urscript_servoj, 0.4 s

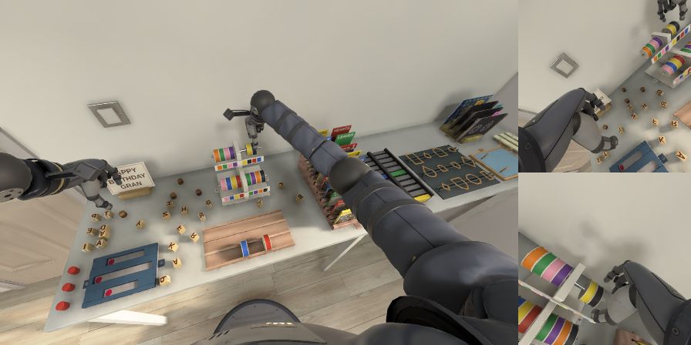R joints 63 7 -50 58 33 -74 27, 707 -59 1006, -10 -2 -99, 98 15 -10, 40, tips 14 9 125, 15 84 126, 6 44 68, -10 41 60, -22 40 54. L joints 80 86 -79 134 61 -67 54, 440 320 1106, 0 0 -100, -100 0 0, 38, tips 15 -10 124, 15 -83 125, 6 -43 74, -10 -41 66, -22 -40 59. Torso joints 799. Base. Camera 127 -9 1506, 63 -8 -77, -13 -99 0
servoj([1.0982, 0.1307, -0.8706, 1.0044, 0.5784, -1.2922, 0.4781]) # right
rq_move(150) # right
set_thumb([0.014, 0.009, 0.125]) # right
set_index([0.015, 0.084, 0.126]) # right
set_middle([0.006, 0.044, 0.068]) # right
set_ring([-0.010, 0.041, 0.060]) # right
set_little([-0.022, 0.040, 0.054]) # right
servoj([1.3967, 1.4975, -1.3860, 2.3389, 1.0624, -1.1710, 0.9412]) # left
rq_move(155) # left
set_thumb([0.015, -0.010, 0.124]) # left
set_index([0.015, -0.083, 0.125]) # left
set_middle([0.006, -0.043, 0.074]) # left
set_ring([-0.010, -0.041, 0.066]) # left
set_little([-0.022, -0.040, 0.059]) # left
set_torso([0.799])
set_base([0.000, 0.000, 0.0000])

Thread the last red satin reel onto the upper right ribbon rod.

servoj([0.9444, 0.2977, -0.8995, 1.4944, 0.5386, -1.4652, 0.6768]) # right
rq_move(149) # right
set_thumb([0.015, 0.009, 0.125]) # right
set_index([0.015, 0.085, 0.126]) # right
set_middle([0.006, 0.044, 0.074]) # right
set_ring([-0.010, 0.040, 0.066]) # right
set_little([-0.021, 0.039, 0.058]) # right
servoj([1.3956, 1.4993, -1.3867, 2.3372, 1.0628, -1.1677, 0.9389]) # left
rq_move(154) # left
set_thumb([0.015, -0.011, 0.124]) # left
set_middle([0.006, -0.043, 0.075]) # left
set_ring([-0.010, -0.040, 0.065]) # left
set_little([-0.021, -0.040, 0.059]) # left
